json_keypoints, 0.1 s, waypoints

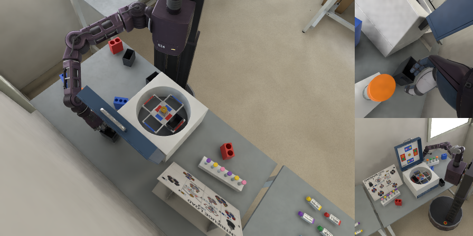R 557 -227 839, 7 -2 -100, 28 96 0, 36, tips 12 15 105, 20 63 105, 5 64 105, -8 34 55, -18 33 50. Base. Camera 860 171 1932, -39 -2 -92, -27 96 10
{"arm": {"points": [548.9, -224.8, 958.5, 549.7, -253.8, 838.8, 565.1, -200.5, 838.8], "thumb": [12.2, 15.4, 104.8], "index": [19.8, 63.4, 105.2], "middle": [5.4, 63.5, 105.2], "ring": [-8.4, 33.6, 55.5], "little": [-18.0, 32.8, 50.3]}, "base": [0.0, 0.0, 0.000]}

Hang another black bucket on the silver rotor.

{"arm": {"points": [549.3, -215.6, 948.4, 552.1, -245.2, 828.9, 566.1, -191.5, 828.8], "thumb": [12.1, 15.4, 104.9], "index": [20.0, 63.8, 105.6], "middle": [5.3, 63.4, 105.5], "ring": [-9.3, 33.7, 55.4], "little": [-17.5, 32.7, 50.6]}, "base": [-0.1, -0.5, 0.000]}
